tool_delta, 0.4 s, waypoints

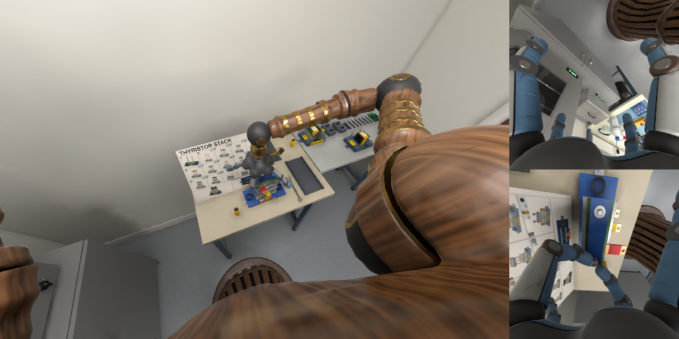R 15 679 417, 0 100 -1, -31 -1 -95, 14, tips 0 -17 163, 146 0 158, 0 17 163, -146 0 158. L -522 343 -185, 0 100 0, 93 0 38, 195, tips 0 110 179, 110 0 179, 0 -110 179, -110 0 179. Base. Head -22 55. Camera 857, 0 82 57, 100 0 0

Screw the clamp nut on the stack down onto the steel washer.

R500500499500499408499t500500500i500500500m500500500r501500500 L500500500 B500500500 E500500
